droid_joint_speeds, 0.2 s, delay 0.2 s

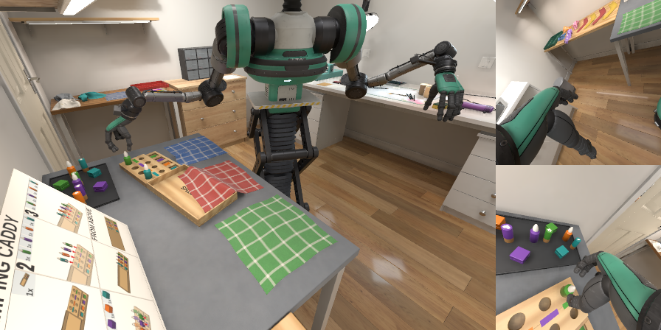R joints -36 11 70 111 17 -76 52, 37 -682 97, 9 1 -100, -24 -97 -3, 44, tips 15 17 124, 24 76 126, 6 77 126, -10 40 66, -22 39 60. L joints -26 28 65 121 75 -97 -41, 240 503 221, 0 0 -100, -94 34 0, 96, tips 15 12 123, 21 -106 124, 4 -106 125, -13 -107 122, -28 -104 102. Torso joints 331. Base. Camera 940 -320 512, -84 14 -52, 18 98 -2

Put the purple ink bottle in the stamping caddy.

[-0.06, 0.30, -0.04, -0.32, 0.41, 0.35, -0.60, 0.54, 0.000, 0.000, 0.000, 0.000, 0.000, 0.000, 0.000, 0.000, 0.000, 0.000, 0.000, 0.000, 0.000, 0.000, 0.000, 0.00, 0.00, 0.00, -0.01, 0.00, 0.00, -0.01, 0.00, 0.000, 0.000, 0.000, 0.000, 0.000, 0.000, 0.000, 0.000, 0.000, 0.000, 0.000, 0.000, 0.000, 0.000, 0.000, 0.000, 0.000, 0.000, 0.00]
